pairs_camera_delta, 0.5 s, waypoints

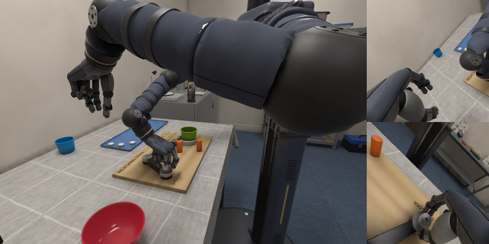R -70 168 698, 2 95 32, 99 3 -15, 33, tips 15 23 125, 24 71 125, 7 71 126, -10 40 66, -22 39 60. L -209 -33 453, -9 91 40, 78 31 -54, 35, tips 15 -21 125, 24 -72 126, 6 -72 126, -10 -40 66, -21 -39 60. Base. Camera 1185, -2 -95 -32

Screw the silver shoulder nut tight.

R: position x=+0 y=+0 z=+0 rotation rx=+0.0 ry=+0.0 rz=+0.2 grip=-23 thumb thumb_x=+0 thumb_y=+8 thumb_z=+0 index index_x=+0 index_y=-3 index_z=+0 middle middle_x=+0 middle_y=-4 middle_z=+0 ring ring_x=+0 ring_y=+0 ring_z=+0 little little_x=+0 little_y=+0 little_z=+0 | L: position x=+0 y=+0 z=+0 rotation rx=+0.1 ry=+0.4 rz=+0.2 thumb thumb_x=+0 thumb_y=+1 thumb_z=+0 index index_x=+0 index_y=+0 index_z=+0 middle middle_x=+0 middle_y=+0 middle_z=+0 ring ring_x=+0 ring_y=-1 ring_z=+0 little little_x=+0 little_y=+0 little_z=+0 | base forward=+0 left=+0 turn_left=+0.0
